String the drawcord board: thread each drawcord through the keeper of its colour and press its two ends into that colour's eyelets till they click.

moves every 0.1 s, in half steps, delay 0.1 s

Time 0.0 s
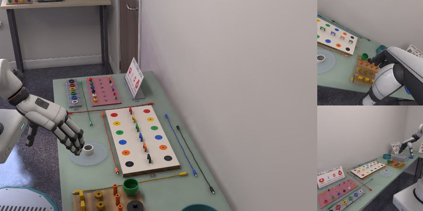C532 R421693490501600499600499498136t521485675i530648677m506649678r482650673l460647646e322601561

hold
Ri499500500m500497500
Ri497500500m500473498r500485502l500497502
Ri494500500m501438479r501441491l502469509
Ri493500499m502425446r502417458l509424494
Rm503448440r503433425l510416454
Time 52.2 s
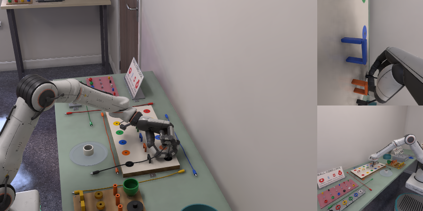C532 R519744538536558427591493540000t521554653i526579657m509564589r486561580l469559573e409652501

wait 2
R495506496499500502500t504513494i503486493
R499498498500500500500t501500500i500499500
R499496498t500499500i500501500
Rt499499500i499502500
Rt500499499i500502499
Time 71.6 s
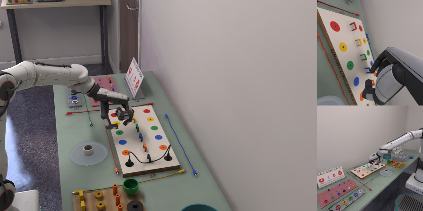C532 R469731568531586459581499559011t524543655i525590656m509561605r486557594l470556584e385638483

hold
B500504500
B500516500
B501532500
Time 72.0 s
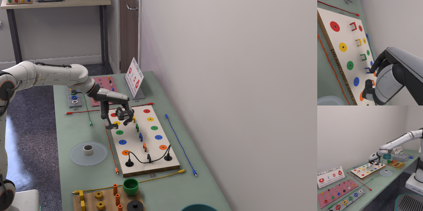C532 R469731569531586459581498559011t524543655i525590656m509561605r486557594l470556584e385638483

B501543500
B501544500
B500535500
R501498496 B500520500
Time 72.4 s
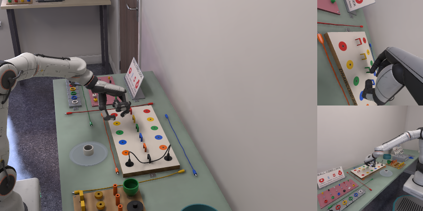C532 R464731588531586459581499559011t524543655i525590656m509561605r486557594l470556584e380638503

hold
hold
hold
hold
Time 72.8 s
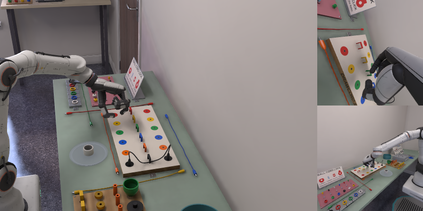C532 R464731589531586459581499558011t524543655i525590656m509561605r486557594l470556584e379638504

hold
hold
hold
R485486514507494504500
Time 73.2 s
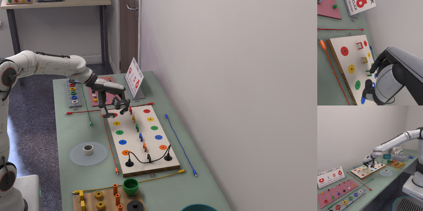C532 R464731589531586459581499558011t524543655i525590656m509561605r486557594l470556584e379638504

R469476534514488510500
R449476556520484517500
R436484572525482520500
R429496581525480522500
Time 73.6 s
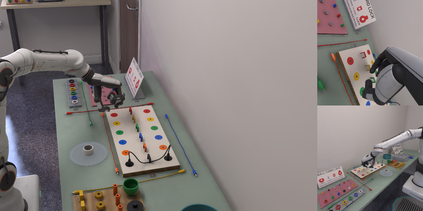C532 R455728600526592472575499566011t524543655i525590656m509561605r486557594l470556584e378637502

R432514578522480524500
R445546563516484522500
R461572546511488520500
R474576530508492515500
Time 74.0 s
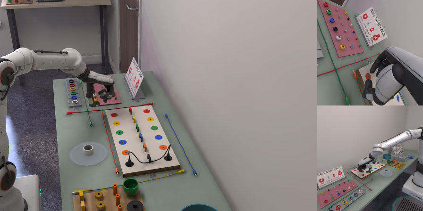C532 R440737617513598487565502576011t524543655i525590656m509561605r486557594l470556584e379638506

R485560516505496510500
R492532506
R498510499
hold
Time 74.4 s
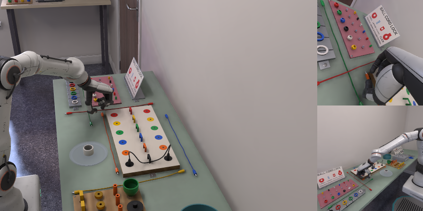C532 R438745620509599489564503577011t524543655i525590656m509561605r486557594l470556584e380640510

hold
R503504505494500498500
R507508512489500496500
R507514517487498494500
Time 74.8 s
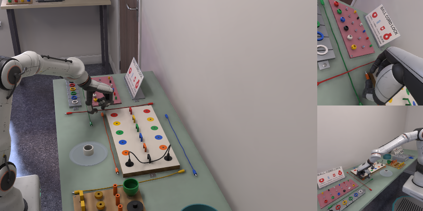C532 R439746621510598485564506577011t524543655i525590656m509561605r486557594l470556584e381641513

R509518513487498494500
R504520507
R499520502
R497514495501500498500
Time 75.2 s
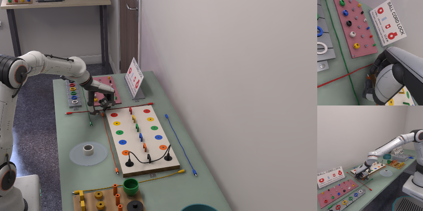C532 R440750623513597479563509577011t524543655i525590656m509561605r486557594l470556584e382643518

R496508493
R493504489
R490500486
R490500486
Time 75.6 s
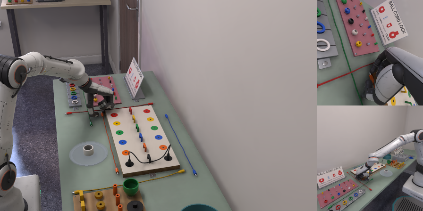C532 R439752621513597479563508577011t524543655i525590656m509561605r486557594l470556584e382643517

R490500486
R490500484i500499501
R490500484
R490500486
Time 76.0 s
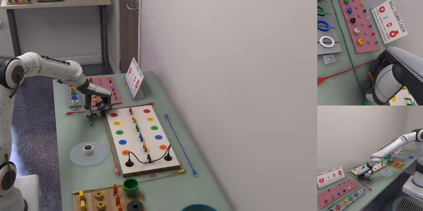C532 R437752619514597479563508577011t524543655i525590657m509561605r486557594l470556584e381642515

R488500486
R486502485
R483502486
R483502486
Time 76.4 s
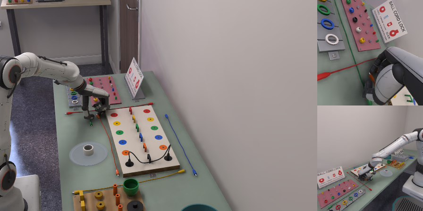C532 R434752616513597479563508577011t524543655i525590657m509561605r486557594l470556584e379640513

R483500486
R488498490
R497494495499498502500
R506490495505490506500
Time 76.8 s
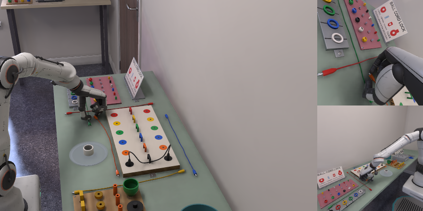C532 R431751615513597479563508577011t524543655i525590657m509561605r486557594l470556584e378640511

R511484491512482508500
R512482487515478511500i500500499
R513480485515476513500
R510482486513480512500
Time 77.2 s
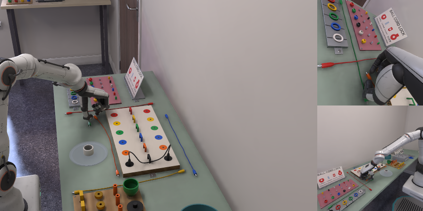C532 R434748613509599490549505587011t524543655i525590656m509561605r486557594l470556584e379637503

R509486490512484510500
R507490492508488507500
R507490490508488507500
R507490490508488509500
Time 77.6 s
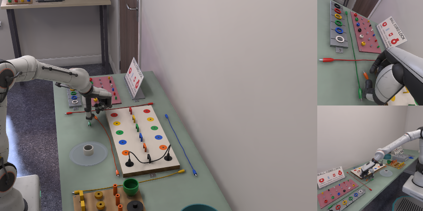C532 R435746612504600497539501592011t524543655i525590656m509561605r486557594l470556584e379637500

R509490492506488508500
R505492497505492506500
R501496498
hold
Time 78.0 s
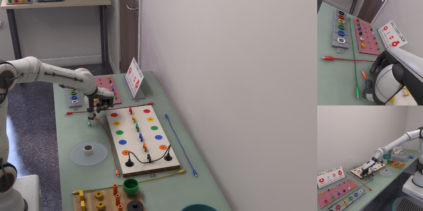C532 R436745611500600501533499594011t524543655i525590656m509561605r486557594l470556584e380637499

hold
R501502496500492500500t500497500i500503500
R504504493500484500500
R507508490500474500500
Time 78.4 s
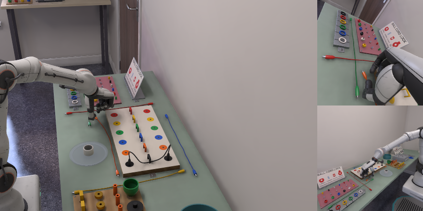C532 R437745611500600501528499596014t524541655i525592656m509561605r486557594l470556584e381637499

R507510490500468500500
R509512492500470500500
R509514492502474501500
R504520493502482501500
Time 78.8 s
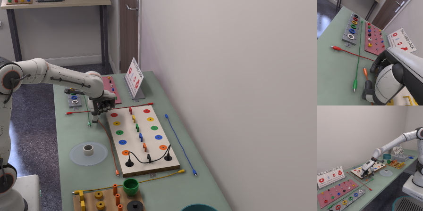C532 R438748609500600501505499600015t524541655i525593656m509561605r486557594l470556584e385638502

R503520497500492500500
R500518500
R500512500
hold
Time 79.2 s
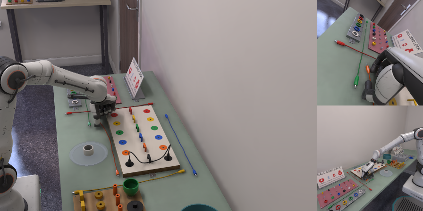C532 R439752609500600501502499600015t524541655i525593656m509561605r486557594l470556584e387639504

R499502498
hold
Ri499500501
Rt500505500i499498501
Rt500506500i500496501
Ri500496501
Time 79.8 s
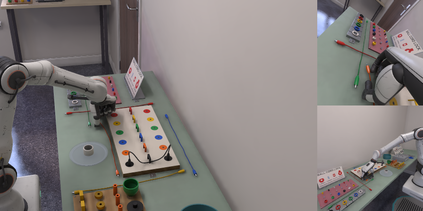C532 R439752610500600501502499600012t524543655i524592656m509561605r486557594l470556584e387639504

Ri501495500
Rt500501500i501495500
Rt500502500i501495500
Rt500503500i500496501
